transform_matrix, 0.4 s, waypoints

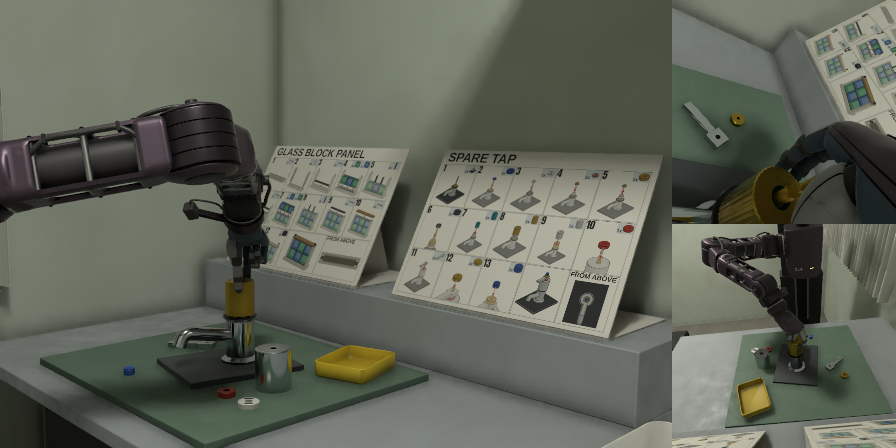R 558 -86 955, 0 0 -100, 67 74 0, 40, tips 12 13 104, 20 66 105, 5 65 105, -9 36 47, -18 35 43. Camera -186 -1143 1202, 67 74 -11, 74 -67 1
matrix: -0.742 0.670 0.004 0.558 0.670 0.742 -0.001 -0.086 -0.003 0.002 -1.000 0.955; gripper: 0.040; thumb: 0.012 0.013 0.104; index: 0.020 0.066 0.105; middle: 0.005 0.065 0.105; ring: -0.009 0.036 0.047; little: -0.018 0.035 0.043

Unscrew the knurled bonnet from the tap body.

matrix: -0.741 0.672 0.001 0.556 0.672 0.741 0.001 -0.086 0.000 0.001 -1.000 0.957; gripper: 0.050; thumb: 0.013 0.007 0.105; index: 0.019 0.072 0.105; middle: 0.005 0.071 0.106; ring: -0.009 0.035 0.047; little: -0.018 0.034 0.043
